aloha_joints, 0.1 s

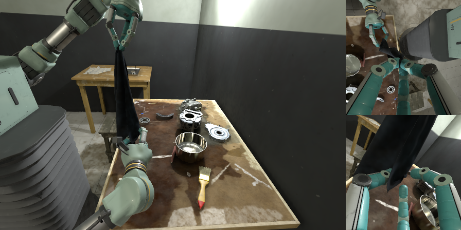R joints 46 29 -41 86 147 -73 36, 518 -3 186, -7 100 -3, 100 7 6, 30, tips 0 -23 147, 20 11 146, -20 11 146. L joints 132 17 -105 55 -78 137 -158, 467 68 487, -27 -38 -88, -85 -34 41, 0, tips 0 2 145, 6 -7 150, -7 -3 149. Torso joints 274. Camera 593 -472 556, 9 86 -51, 100 -7 5
[2.301, 0.301, -1.833, 0.954, -1.364, 2.383, -2.756, 0.00, 0.000, 0.002, 0.145, 0.006, -0.007, 0.150, -0.007, -0.003, 0.149, 0.806, 0.498, -0.715, 1.504, 2.573, -1.267, 0.636, 0.21, 0.000, -0.023, 0.147, 0.020, 0.011, 0.146, -0.020, 0.011, 0.146, 0.274]

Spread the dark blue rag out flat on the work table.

[2.301, 0.301, -1.834, 0.954, -1.364, 2.383, -2.757, 0.34, 0.000, -0.024, 0.126, -0.031, 0.018, 0.112, 0.033, 0.019, 0.111, 0.806, 0.498, -0.715, 1.504, 2.573, -1.267, 0.636, 0.21, 0.000, -0.023, 0.147, 0.020, 0.011, 0.146, -0.019, 0.011, 0.146, 0.274]
